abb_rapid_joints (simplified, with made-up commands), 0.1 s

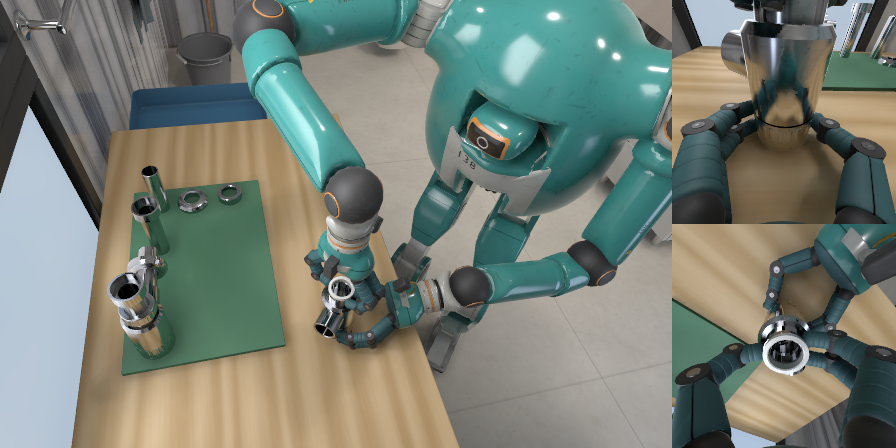R joints 108 52 -87 96 -85 76 159, 509 -102 871, 0 1 -100, 5 100 1, 34, tips 0 -26 129, 12 25 130, -12 26 131. L joints 28 8 -30 101 -155 30 -106, 503 -95 785, 65 -71 -26, -74 -67 -1, 54, tips 0 36 145, 12 -36 147, -12 -35 146. Torso joints 431. Base. Camera 853 57 1508, -56 -30 -77, -55 83 7
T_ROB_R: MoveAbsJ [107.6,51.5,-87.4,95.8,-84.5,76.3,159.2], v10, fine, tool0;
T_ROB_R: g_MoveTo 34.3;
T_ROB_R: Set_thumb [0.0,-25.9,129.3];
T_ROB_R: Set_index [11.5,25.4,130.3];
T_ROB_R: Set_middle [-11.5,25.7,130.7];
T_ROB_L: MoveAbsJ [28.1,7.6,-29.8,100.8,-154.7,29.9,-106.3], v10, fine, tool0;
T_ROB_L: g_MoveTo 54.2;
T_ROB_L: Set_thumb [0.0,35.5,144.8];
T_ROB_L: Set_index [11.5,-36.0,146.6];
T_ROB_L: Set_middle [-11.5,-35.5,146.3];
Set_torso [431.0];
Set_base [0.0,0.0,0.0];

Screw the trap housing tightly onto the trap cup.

T_ROB_R: MoveAbsJ [107.6,51.5,-87.4,95.8,-84.5,76.3,158.9], v10, fine, tool0;
T_ROB_R: g_MoveTo 32.9;
T_ROB_R: Set_thumb [0.0,-26.9,129.8];
T_ROB_L: MoveAbsJ [28.0,7.6,-29.8,100.9,-154.7,29.8,-106.3], v10, fine, tool0;
T_ROB_L: g_MoveTo 39.3;
T_ROB_L: Set_thumb [0.0,-2.1,131.0];
T_ROB_L: Set_index [11.5,-5.1,137.6];
T_ROB_L: Set_middle [-11.5,-4.6,138.2];
Set_base [0.0,0.2,0.0];
